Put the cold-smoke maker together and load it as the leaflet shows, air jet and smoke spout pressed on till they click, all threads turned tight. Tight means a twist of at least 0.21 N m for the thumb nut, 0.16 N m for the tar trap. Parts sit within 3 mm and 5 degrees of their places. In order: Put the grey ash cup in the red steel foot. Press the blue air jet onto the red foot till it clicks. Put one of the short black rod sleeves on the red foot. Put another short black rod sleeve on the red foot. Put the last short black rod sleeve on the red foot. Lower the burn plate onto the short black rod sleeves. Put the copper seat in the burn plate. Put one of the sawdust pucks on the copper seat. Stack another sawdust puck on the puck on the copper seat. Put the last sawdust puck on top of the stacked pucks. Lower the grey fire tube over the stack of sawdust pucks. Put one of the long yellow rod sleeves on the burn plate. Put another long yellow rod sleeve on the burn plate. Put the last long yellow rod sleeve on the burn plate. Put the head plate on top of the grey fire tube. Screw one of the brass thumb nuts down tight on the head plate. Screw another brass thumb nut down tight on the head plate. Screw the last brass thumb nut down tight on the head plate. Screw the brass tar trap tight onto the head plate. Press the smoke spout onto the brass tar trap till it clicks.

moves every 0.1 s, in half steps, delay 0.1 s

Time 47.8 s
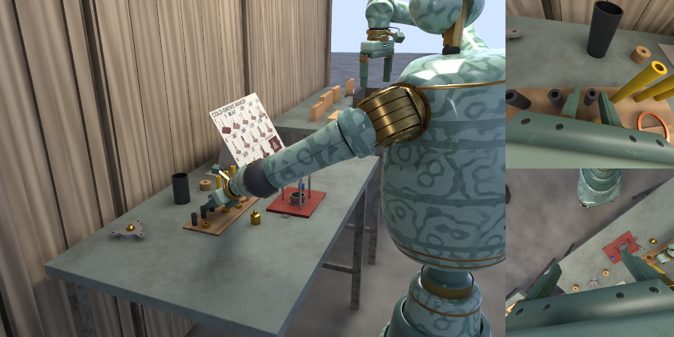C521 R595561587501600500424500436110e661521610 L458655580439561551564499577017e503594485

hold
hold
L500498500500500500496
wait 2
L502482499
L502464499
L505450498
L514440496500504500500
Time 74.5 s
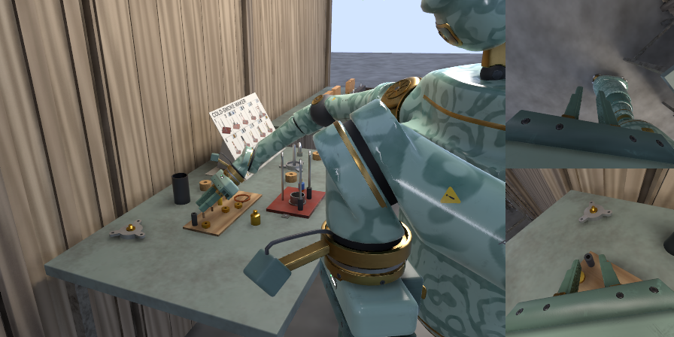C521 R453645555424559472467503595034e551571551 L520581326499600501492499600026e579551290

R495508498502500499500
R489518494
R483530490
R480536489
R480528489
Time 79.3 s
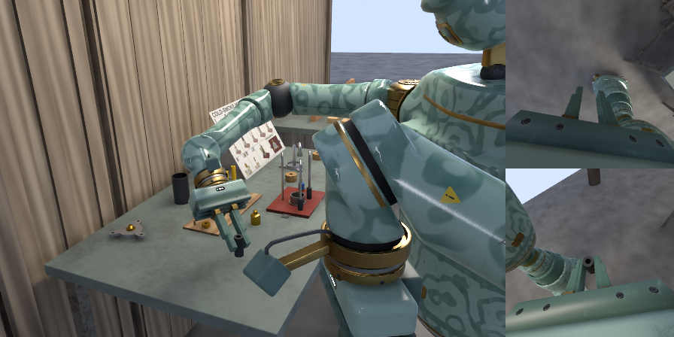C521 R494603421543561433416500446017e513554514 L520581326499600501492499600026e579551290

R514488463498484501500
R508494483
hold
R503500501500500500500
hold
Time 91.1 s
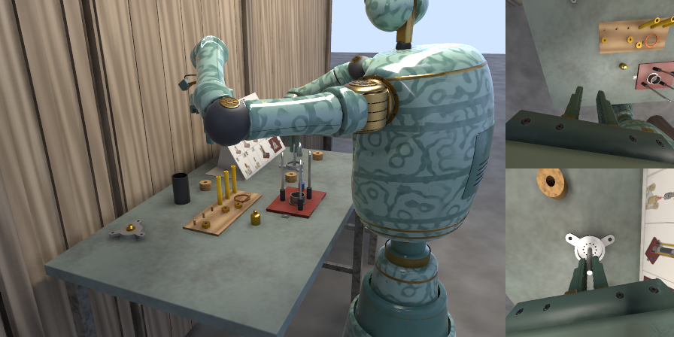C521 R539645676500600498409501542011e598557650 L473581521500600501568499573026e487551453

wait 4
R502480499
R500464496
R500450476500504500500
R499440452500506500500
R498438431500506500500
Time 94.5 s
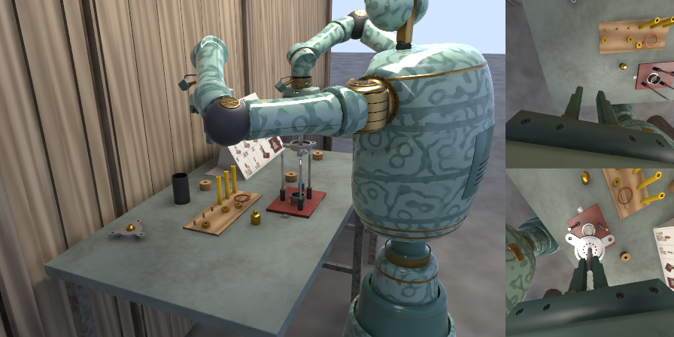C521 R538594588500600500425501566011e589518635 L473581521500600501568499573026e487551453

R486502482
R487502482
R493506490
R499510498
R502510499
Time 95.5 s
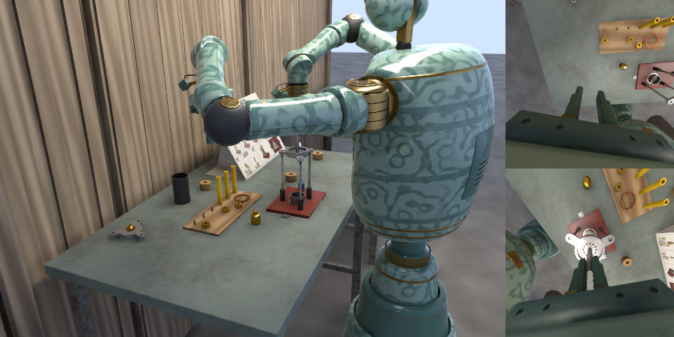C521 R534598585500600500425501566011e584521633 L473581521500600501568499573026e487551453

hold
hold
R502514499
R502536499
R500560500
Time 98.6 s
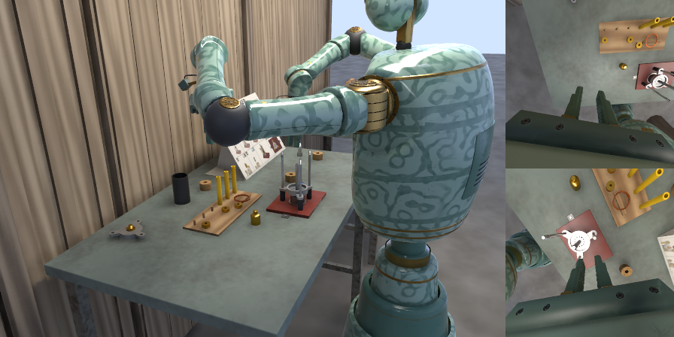C521 R531611597490599488426501568019e590532642 L473581521500600501568499573026e487551453

R448542536477506521500
R437554521476506524500
R432562510476506526500
R431566502478506525500
R429568492477506523500
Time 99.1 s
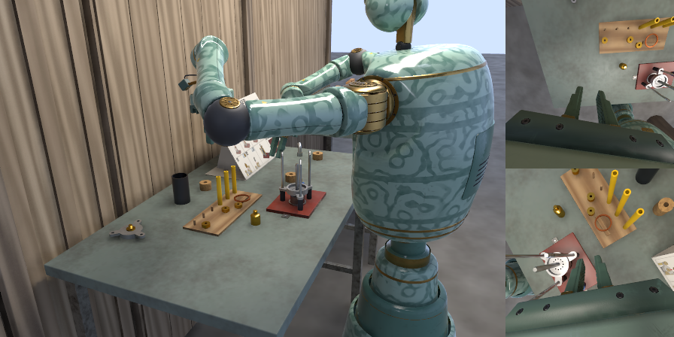C521 R512627604467588465430502572019e595555649 L473581521500600501568499573026e486551453

R427568489479504522500
R431566487482504523500
R437562486481506522500
R453546488486504517500
R469530490491502510500
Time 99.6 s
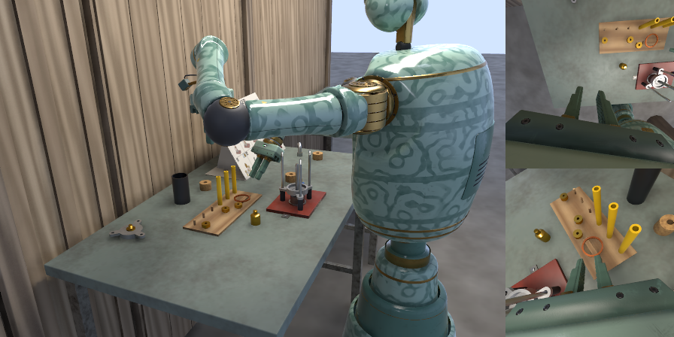C521 R495644602450573452433502574019e589579640 L473581521500600501568499573026e486551454

R484512494496502506500
hold
R501500497
hold
hold
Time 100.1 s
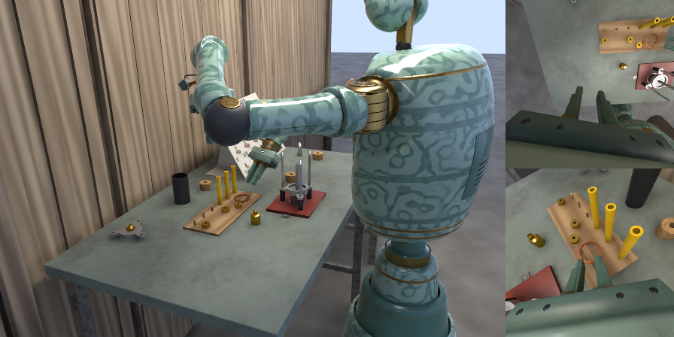C521 R493645601448570452433502575019e589581639 L473581521500600501568499573026e486551454

hold
R493502494
R485508485
R474518472
R468526466
R471530469
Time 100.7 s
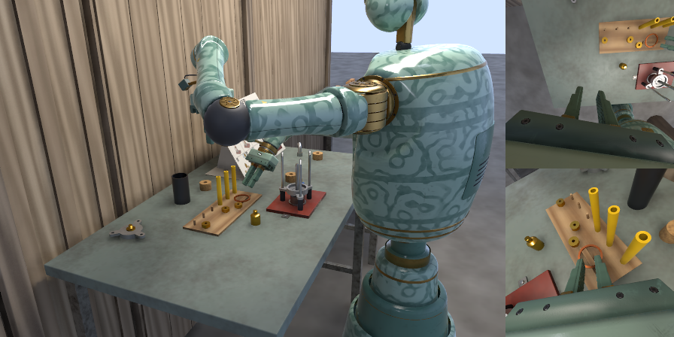C521 R489648597448570451433502574019e583585632 L473581521500600501568499573026e486551454

R480530480500500500500
R491526489
R498522495
R500512500
R500504500500500500514
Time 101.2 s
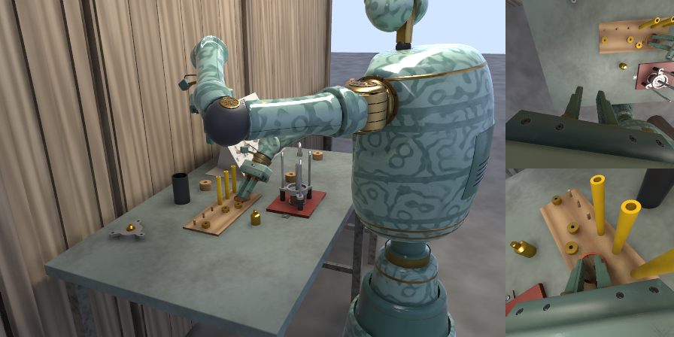C521 R485655593448570451433502574019e580589626 L473581521500600501568499573026e486551454

hold
R502504499
hold
hold
hold
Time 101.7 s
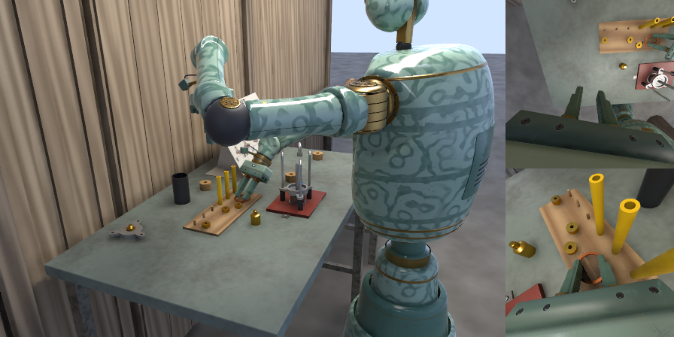C521 R485655593448570451433502574030e580589626 L473581521500600501568499573026e486551454

hold
hold
R502486499
R505468502500498500500
R517448514500490500500
R532440527500480500500
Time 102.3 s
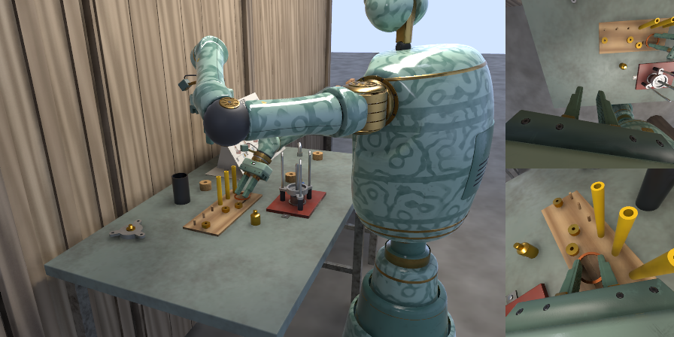C521 R486651593449570450432502573030e581585631 L473581521500600501568499573026e486551454

R545438537500470500500
R554440544500464500500
R561440543498462501500
R564440535498462501500
R567444523499462498500
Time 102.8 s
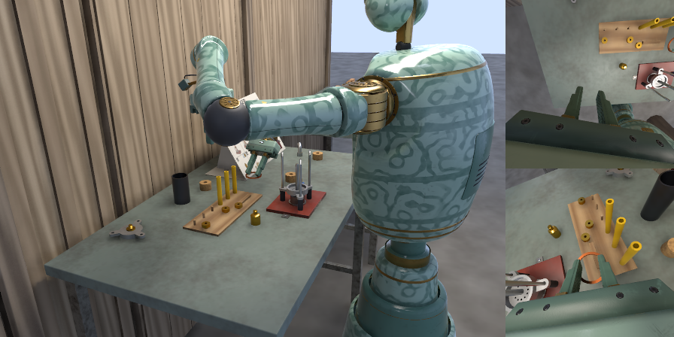C521 R497636603463570439415501553030e587578640 L473581521500600501568499573026e486551454

R569448513499460498500
R572452501500460500500
R574454489500462500500
R576456479499462498500
R577460470499462498500
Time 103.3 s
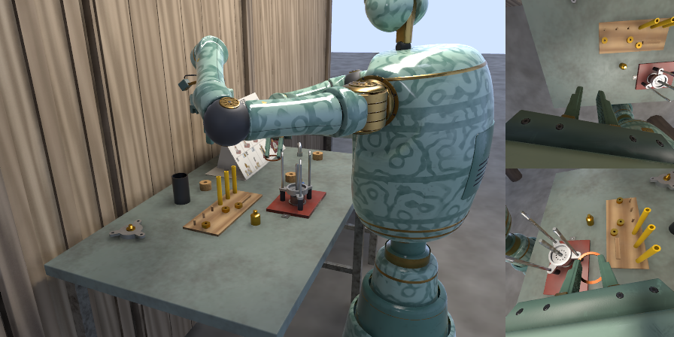C521 R518621605488570430401500517030e596567648 L473581521500600501568499573026e486551454

R570466456499466498500
R559474441499470498500e510478507
R540486428498482501500e498490501
R520500421498492501500
R508508435499498498500
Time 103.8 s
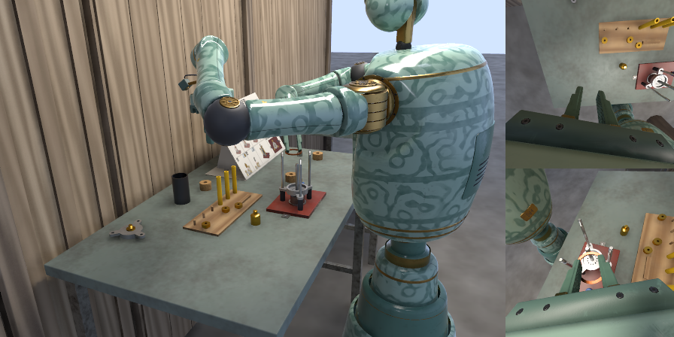C521 R533615591505570429400500493030e598564650 L473581521500600501568499573026e486551453

R504512459
R504510481
R502502495
hold
hold
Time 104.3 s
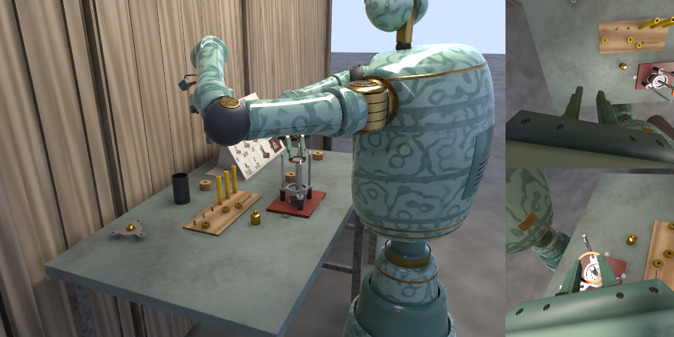C521 R534617583506570429400501492030e596565649 L473581521500600501568499573026e486551454

R502508499
R502516499
R499522498
R500526500
R502536499
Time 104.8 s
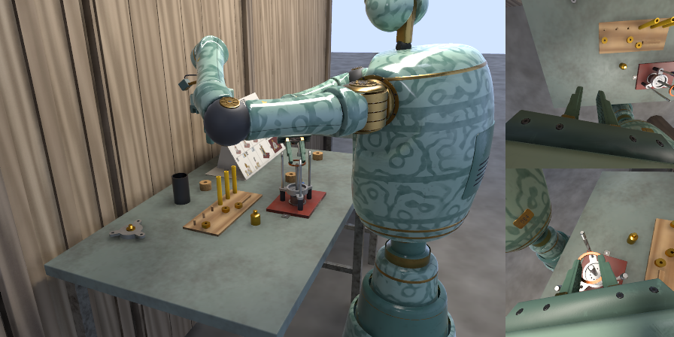C521 R534621583506570429400501492030e596567648 L473581521500600501568499573026e486551453

R502548499
R500558500
R500558500
R500554500
R502546499
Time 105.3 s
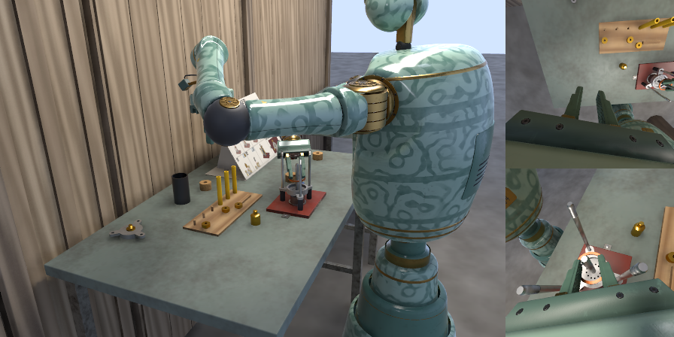C521 R534636583506570429400501492030e595574646 L473581521500600501568499573026e486551453

R502534499
R500522500
R500516500
R500512500
R500506500
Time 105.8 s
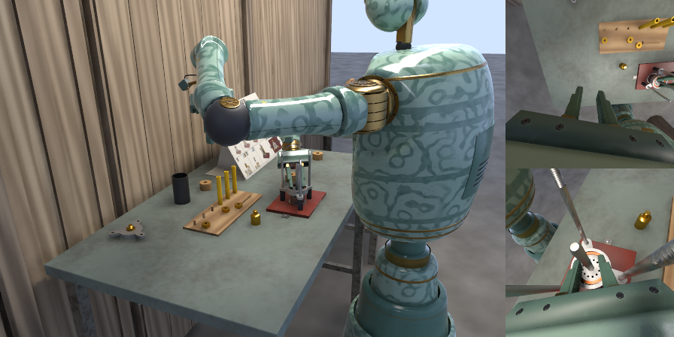C521 R534643583506570429400501493030e594579643 L473581521500600501568499573026e486551453

hold
hold
R502500499500500500490
hold
hold
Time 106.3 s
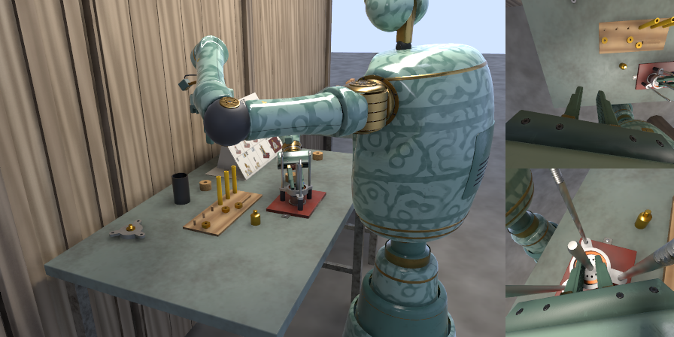C521 R534644582506570429400501493020e594580643 L473581521500600501568499573026e486551453

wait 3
R502484504
R502468510
R500454529
R497446547
R496442561
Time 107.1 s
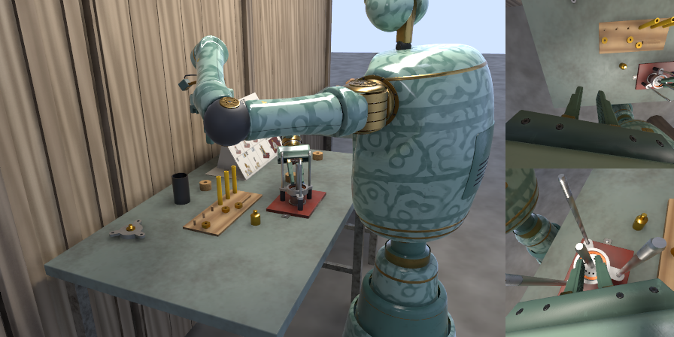C521 R534638586506570429400501493020e596576645 L473581521500600501568499573026e486551453

R495448563498502501540
R499460566500506500540
R503474566500512500524
R507496571500524500500
R510516572500532500500
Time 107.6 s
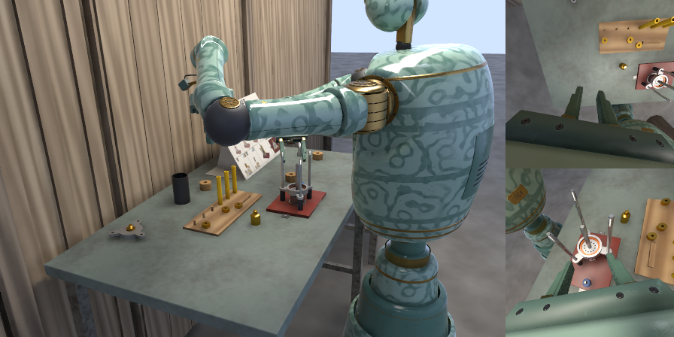C521 R533626604502570428400501498062e601568650 L473581521500600501568499573026e486551453

R512526571500534500500
R511530574500536500500
R513534573500536500500
R512536571500534500500
R511540574500536500500e535512504
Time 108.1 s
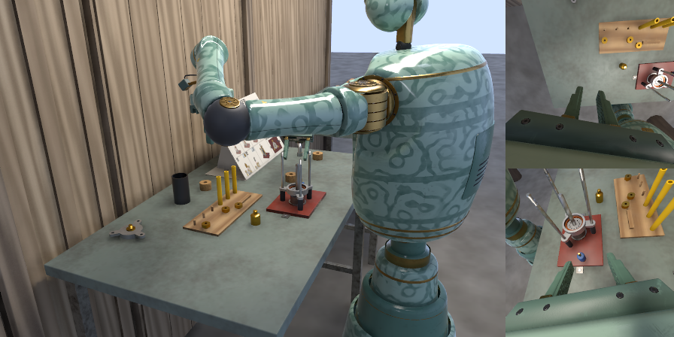C521 R535633624479569431405501530062e615572654 L473581521500600501568499573026e486551453

R511544574503536501500
R512544571502534499500
R512540567500532500500
R510532552500524500500
R506520532501516502500
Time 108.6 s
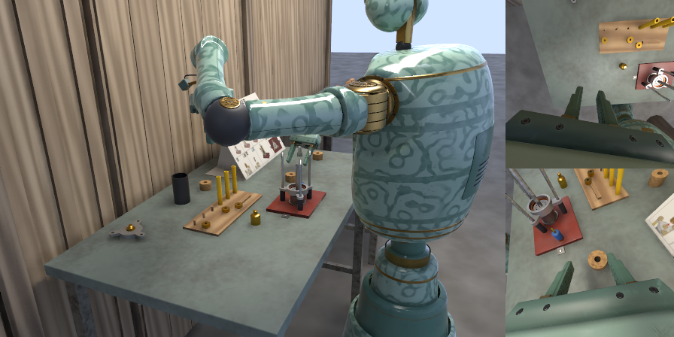C521 R538645644458570442420502559062e623576654 L473581521500600501568499573026e486551453

R503510516
hold
hold
hold
R493508490
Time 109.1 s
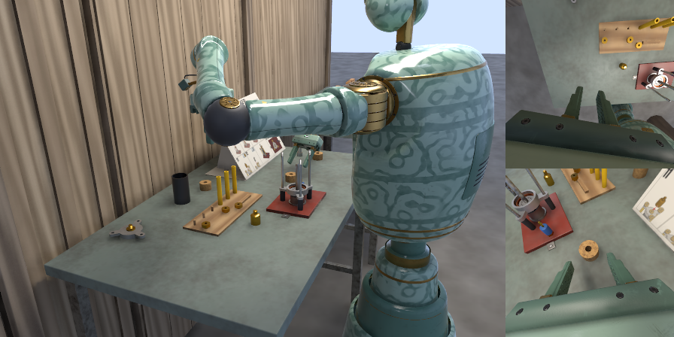C521 R539647649454569445424501565062e624578654 L473581521500600501568499573026e486551454

R484518479
R475528469499500498500
R474534466
R478530470
R484520479
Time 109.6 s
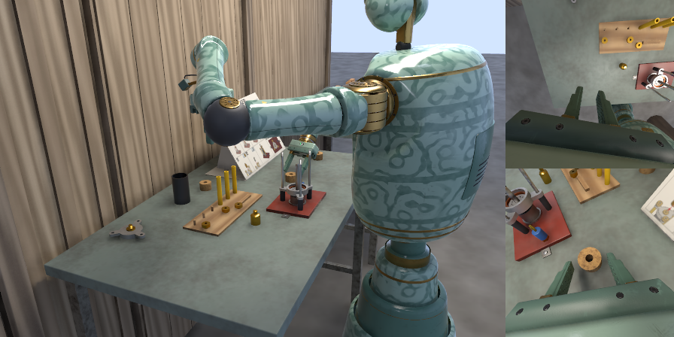C521 R533654642454569444424502565062e620582652 L473581521500600501568499573026e486551454

R491508491
hold
hold
R502500499502500499497
hold
R500498500500500500497
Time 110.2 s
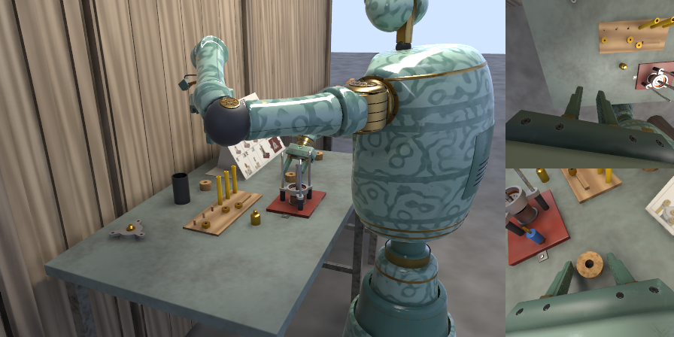C521 R532656640454570445424502565059e618584651 L473581521500600501568499573026e486551454

R500498500
R500498500500500500497
hold
R501500497500500500497
hold
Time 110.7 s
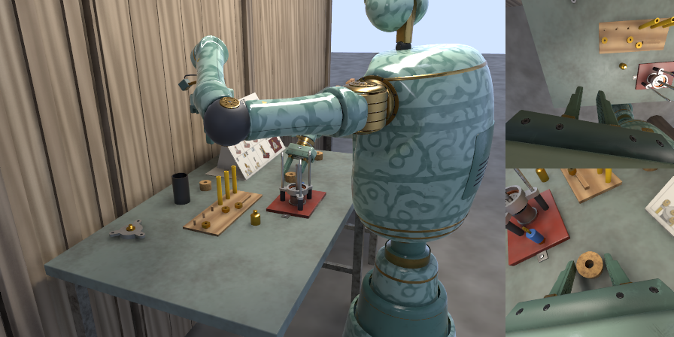C521 R532656640455570445424502565053e617584651 L473581521500600501568499573026e486551454

R500498500500500500497
R501498502
R500500500501500502497
hold
R502500499500500500497
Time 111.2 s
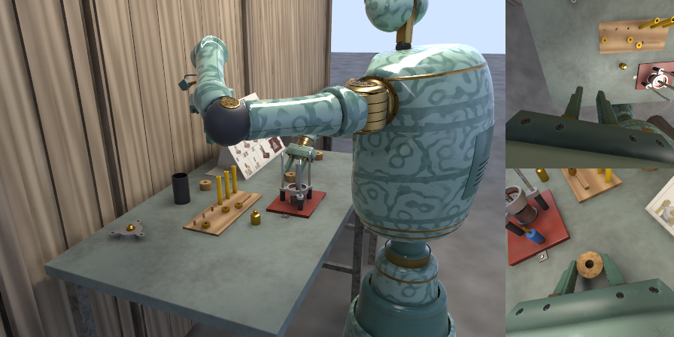C521 R532656640454570445424501565045e618584651 L473581521500600501568499573026e486551454

hold
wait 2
R502482499
R500464496500498500500
R500446480500490500500
R501436462500482500500
